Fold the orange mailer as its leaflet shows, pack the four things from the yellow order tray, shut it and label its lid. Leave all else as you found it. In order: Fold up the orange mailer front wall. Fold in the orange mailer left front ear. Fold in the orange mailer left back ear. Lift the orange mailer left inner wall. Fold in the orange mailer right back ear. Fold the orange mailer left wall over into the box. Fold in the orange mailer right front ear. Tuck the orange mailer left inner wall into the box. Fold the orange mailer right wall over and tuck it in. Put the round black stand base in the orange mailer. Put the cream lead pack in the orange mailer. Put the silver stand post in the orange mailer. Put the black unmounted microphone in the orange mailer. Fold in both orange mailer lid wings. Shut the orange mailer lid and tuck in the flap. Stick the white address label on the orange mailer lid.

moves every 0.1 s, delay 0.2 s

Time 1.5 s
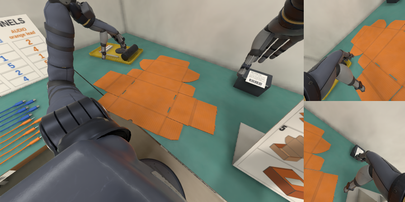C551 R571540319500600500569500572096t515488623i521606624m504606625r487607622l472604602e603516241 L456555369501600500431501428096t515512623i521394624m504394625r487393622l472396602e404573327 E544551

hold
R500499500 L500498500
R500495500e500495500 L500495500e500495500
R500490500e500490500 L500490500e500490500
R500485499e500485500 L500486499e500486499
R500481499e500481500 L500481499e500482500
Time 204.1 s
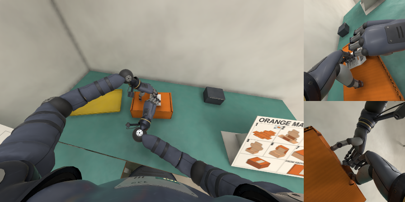C551 R504625347552548571492420560018t517529624i521562626m504561625r488562621l472564609e551628256 L493628357500600507401501488079t515500624i521406626m504407625r487405622l472404607e406581307 E505552

R500498496t496501500 Li500498499m500492501
R500497496499500501500t495501500i500502500m500502500r500502500l500502500
R500497495 Lm500491501
R500497495499500500500t494500499i500502500m500502500r500502500l500502500
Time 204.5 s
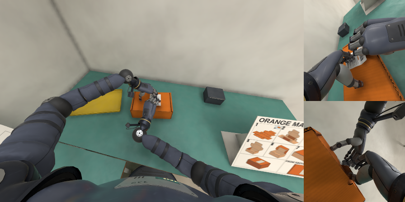C551 R504625345551549571492421560020t517528624i521563626m504563625r488564621l472566609e551628255 L493628357500600507401501488079t515500624i521405625m504408625r487405622l472404607e406581307 E505552

R499497495 Li500501500m500490502
R499497494t493500499
R499497493 Lm499490502
R499496491t492500499m500501500r500501500 Lm499489502
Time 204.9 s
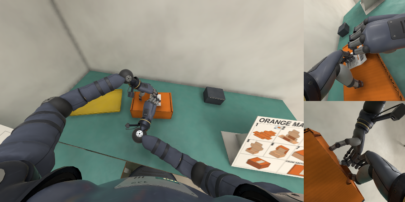C552 R504624344551549570492421561023t517527624i521565626m504565625r488565621l472568609e551628254 L493628357500600507401501488079t515500624i521405625m505407625r487405622l472404607e406581306 E505552

R499496491t492501499
R499495489t491500499i500501500l500501500 Lm498490502
R498493480t496500499
R500495478499500500500t504499501
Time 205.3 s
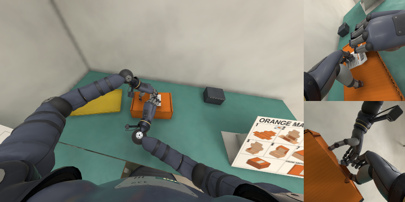C551 R503623341551549571492421561023t510528624i521566626m504566625r488566621l472568609e551629253 L493628357500600508401501488080t515500624i521405625m504405625r487405622l472404607e405581307 E505552

R501498487
R501501497
Rt502500500 Lm500491501
Lm500491501
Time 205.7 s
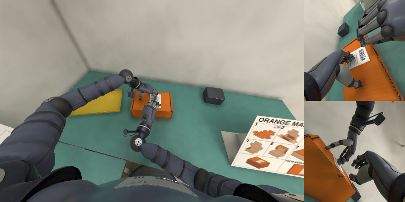C551 R503621335551549570492421561024t514527625i521566626m504566625r488566621l472569609e552630249 L493628357500600508401501487080t515500624i521405625m503405626r487405622l472404607e405581307 E505552

hold
Lm500492501
R501501503
R502501504
R502502504 Lm501492501
hold
